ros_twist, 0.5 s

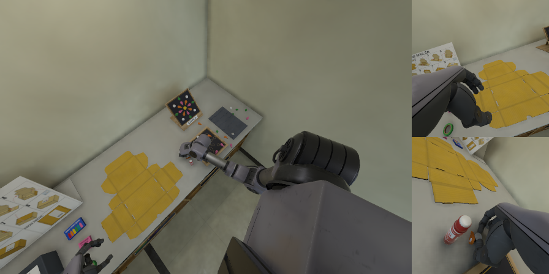R 433 -231 789, 0 0 -100, 89 46 0, 5, tips 15 30 109, 22 57 109, 5 44 68, -11 41 60, -27 38 55. L 440 282 1013, -7 -34 -94, -98 18 1, 50, tips 15 -14 124, 23 -79 125, 5 -79 125, -11 -41 66, -27 -38 59. Base. Head -60 65. Camera 190 -53 1660, 21 -37 -90, -87 -50 0

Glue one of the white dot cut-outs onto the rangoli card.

right_twist: {linear: {x: -0.009, y: 0.010, z: 0.003}, angular: {x: 0.00, y: 0.00, z: 0.00}}
right_gripper: {position: 0.000}
right_thumb: {thumb_x: 0.000, thumb_y: 0.000, thumb_z: 0.000}
right_index: {index_x: 0.000, index_y: 0.000, index_z: 0.000}
right_middle: {middle_x: 0.000, middle_y: 0.000, middle_z: -0.006}
right_ring: {ring_x: 0.000, ring_y: 0.002, ring_z: -0.003}
right_little: {little_x: 0.000, little_y: 0.002, little_z: -0.004}
left_twist: {linear: {x: 0.000, y: 0.000, z: 0.000}, angular: {x: 0.00, y: 0.00, z: 0.00}}
left_gripper: {position: 0.050}
left_thumb: {thumb_x: 0.000, thumb_y: 0.000, thumb_z: 0.000}
left_index: {index_x: 0.000, index_y: 0.000, index_z: 0.000}
left_middle: {middle_x: 0.000, middle_y: 0.000, middle_z: 0.000}
left_ring: {ring_x: 0.000, ring_y: 0.000, ring_z: 0.000}
left_little: {little_x: 0.000, little_y: 0.000, little_z: 0.000}
cmd_vel: {linear: {x: 0.000, y: 0.000}, angular: {z: 0.000}}
head: {pan: 0.00, tilt: 0.00}
